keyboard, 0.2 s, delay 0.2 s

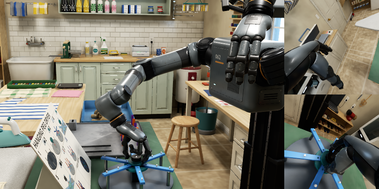R -15 508 1081, 0 100 -3, 96 -1 -28, 47, tips 17 15 124, 26 79 125, 6 79 124, -13 40 67. L 227 125 719, 1 100 0, 47 0 88, 96, tips 17 13 122, 29 -106 123, 6 -107 125, -18 -107 121. Base. Camera 605, 0 24 97, 100 -2 0

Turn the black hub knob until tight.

R> a1 q6
